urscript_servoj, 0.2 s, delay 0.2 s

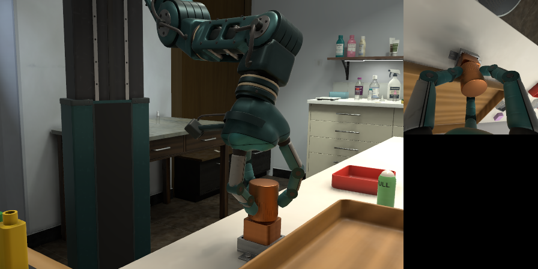R joints 1 37 51 -27 -83 -101, 576 -27 86, -5 22 -97, -20 95 23, 40, tips 0 -27 151, 25 14 152, -25 15 152. Torso joints 838. Base. Camera 1020 -451 274, -81 57 -15, 57 82 1
servoj([0.0192, 0.6476, 0.8854, -0.4639, -1.4431, -1.7575])
rq_move(187)
set_thumb([0.000, -0.027, 0.151])
set_index([0.025, 0.014, 0.152])
set_middle([-0.025, 0.015, 0.152])
set_torso([0.838])
set_base([0.000, 0.000, 0.0000])

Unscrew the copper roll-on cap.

servoj([0.0369, 0.5992, 0.9783, -0.2136, -1.1558, -2.6569])
rq_move(213)
set_thumb([0.000, -0.010, 0.144])
set_index([-0.002, 0.003, 0.139])
set_middle([0.002, 0.001, 0.138])
set_base([0.000, 0.000, 0.0001])
